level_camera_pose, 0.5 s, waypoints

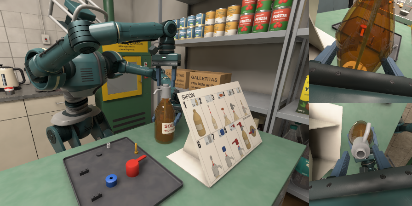R 49 115 658, 0 100 -1, -89 1 45, 54. L 47 284 654, -39 25 -88, -91 1 41, 92. Base. Camera 382, 0 29 96, 100 -1 0
R512529414500600499411501545054 L512571414461525412409501541092 B500500500

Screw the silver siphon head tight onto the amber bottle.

R512529415501600500421501438054 L512571414460524411409501541082
